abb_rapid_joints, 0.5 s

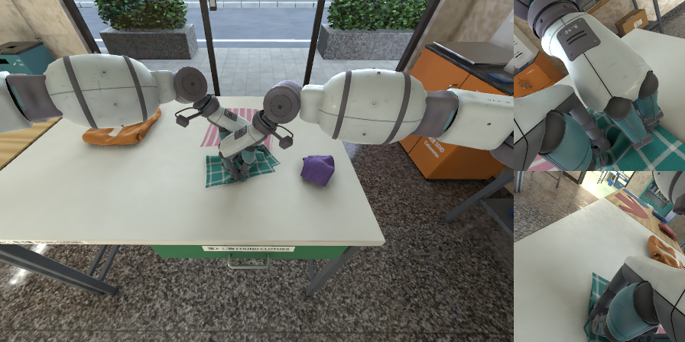R joints 118 37 -93 108 97 -51 -23, 641 54 821, 1 0 -100, 0 100 0, 0, tips 21 50 154, 28 64 154, 7 62 155. L joints 124 43 -100 98 116 -50 -48, 722 59 820, 0 -2 -100, 0 100 -2, 0, tips 19 -46 152, 31 -61 154, 6 -54 151. Torso joints 323. Base. Head 0 48. Camera 244 0 1271, 67 0 -74, 0 -100 0
T_ROB_R: MoveAbsJ [117.9,36.7,-92.8,108.5,96.6,-50.7,-23.2], vmax, fine, tool0;
T_ROB_R: g_MoveTo 0.0;
T_ROB_R: Set_thumb [21.4,49.6,154.0];
T_ROB_R: Set_index [28.4,64.1,154.2];
T_ROB_R: Set_middle [7.0,62.4,155.2];
T_ROB_L: MoveAbsJ [124.0,43.1,-100.5,97.7,116.1,-50.4,-47.7], vmax, fine, tool0;
T_ROB_L: g_MoveTo 0.0;
T_ROB_L: Set_thumb [19.3,-46.4,152.1];
T_ROB_L: Set_index [30.6,-60.9,154.4];
T_ROB_L: Set_middle [6.1,-53.8,150.8];
Set_torso [323.1];
Set_base [0.0,0.0,0.0];
Set_head [0.1,48.0];

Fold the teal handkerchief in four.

T_ROB_R: MoveAbsJ [118.6,37.0,-92.1,109.2,97.1,-51.6,-22.6], vmax, fine, tool0;
T_ROB_R: Set_thumb [26.0,85.8,137.4];
T_ROB_R: Set_index [28.9,43.4,144.2];
T_ROB_R: Set_middle [7.4,49.4,148.4];
T_ROB_L: MoveAbsJ [124.6,43.2,-99.9,98.2,116.1,-51.1,-46.9], vmax, fine, tool0;
T_ROB_L: Set_thumb [24.9,-76.4,139.3];
T_ROB_L: Set_index [28.0,-39.2,144.0];
T_ROB_L: Set_middle [6.3,-50.3,149.2];
Set_base [0.0,0.1,0.0];
